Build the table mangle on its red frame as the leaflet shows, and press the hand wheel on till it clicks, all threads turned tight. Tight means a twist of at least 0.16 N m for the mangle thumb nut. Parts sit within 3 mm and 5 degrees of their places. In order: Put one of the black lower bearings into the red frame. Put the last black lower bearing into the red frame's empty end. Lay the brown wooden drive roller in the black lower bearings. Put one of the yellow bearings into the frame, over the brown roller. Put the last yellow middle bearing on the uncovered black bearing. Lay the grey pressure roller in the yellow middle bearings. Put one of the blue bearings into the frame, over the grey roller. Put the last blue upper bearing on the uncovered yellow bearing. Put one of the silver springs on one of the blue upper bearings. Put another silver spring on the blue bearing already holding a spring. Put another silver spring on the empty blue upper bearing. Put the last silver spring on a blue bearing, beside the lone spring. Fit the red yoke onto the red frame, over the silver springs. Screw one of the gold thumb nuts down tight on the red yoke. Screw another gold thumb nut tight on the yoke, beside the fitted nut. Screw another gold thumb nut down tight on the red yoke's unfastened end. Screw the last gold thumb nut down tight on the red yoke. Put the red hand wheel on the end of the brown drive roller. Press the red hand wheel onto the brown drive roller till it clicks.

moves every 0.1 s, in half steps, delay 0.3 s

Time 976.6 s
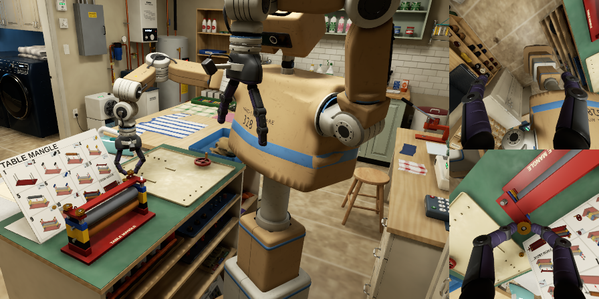C522 R417632520500600500407500463021t500481645i500518646e438542565 L510547406500600500447500585126t500575646i500426647e568484417

R504498500500486500500t500503499i500495499
R503498499500452500500t500499500i500501500
R504498500502416501500t500497500i500503500
R504496500502396501500t500496500i500504500
R502496501500392500500e502482492
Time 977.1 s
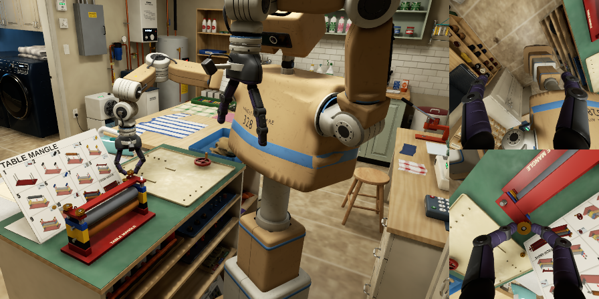C522 R417632520500600500408500461021t500480646i500518646e439542565 L510547406500600500447500585126t500575646i500426647e568484417

R502498501500394500500i500503500
R503496499500392500500t500499500
R504496500502394501500t500499500i500502500
R503496499502392501500
R503498499500392500500
